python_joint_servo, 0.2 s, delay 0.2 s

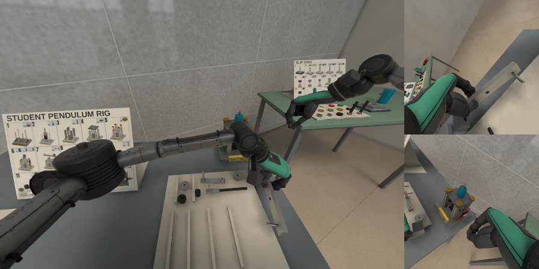R joints 105 53 -78 71 108 -70 -18, 645 -262 954, -11 16 -98, 79 61 1, 0, tips 14 45 123, 18 52 125, 7 51 124, -10 43 56, -22 42 51. L joints 92 12 -83 89 84 -56 -21, 483 -164 827, 12 -3 -99, 4 100 -2, 6, tips 16 -37 124, 24 -58 125, 8 -58 125, -10 -42 56, -22 -41 51. Torso joints 154. Base. Head 6 21. Camera 203 10 1209, 81 10 -57, 10 -99 -3
right.servo_j([1.837, 0.927, -1.354, 1.242, 1.890, -1.230, -0.313])
right.gripper.move(0.000)
right.move_thumb(0.014, 0.045, 0.123)
right.move_index(0.018, 0.052, 0.125)
right.move_middle(0.007, 0.051, 0.124)
right.move_ring(-0.010, 0.043, 0.056)
right.move_little(-0.022, 0.042, 0.051)
left.servo_j([1.605, 0.214, -1.445, 1.545, 1.467, -0.975, -0.372])
left.gripper.move(0.006)
left.move_thumb(0.016, -0.037, 0.124)
left.move_index(0.024, -0.058, 0.125)
left.move_middle(0.008, -0.058, 0.125)
left.move_ring(-0.010, -0.042, 0.056)
left.move_little(-0.022, -0.041, 0.051)
torso.move(0.154)
base.move(0.000, 0.000, 0.000)
head.move(0.107, 0.362)

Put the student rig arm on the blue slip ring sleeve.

right.servo_j([1.834, 0.912, -1.355, 1.235, 1.884, -1.207, -0.236])
right.move_thumb(0.015, 0.037, 0.123)
right.move_index(0.023, 0.060, 0.125)
right.move_middle(0.007, 0.063, 0.124)
right.move_ring(-0.010, 0.042, 0.060)
right.move_little(-0.021, 0.040, 0.056)
left.servo_j([1.655, 0.195, -1.421, 1.517, 1.502, -1.044, -0.421])
left.gripper.move(0.000)
left.move_thumb(0.020, -0.069, 0.108)
left.move_index(0.021, -0.042, 0.118)
left.move_middle(0.005, -0.043, 0.117)
left.move_ring(-0.011, -0.043, 0.056)
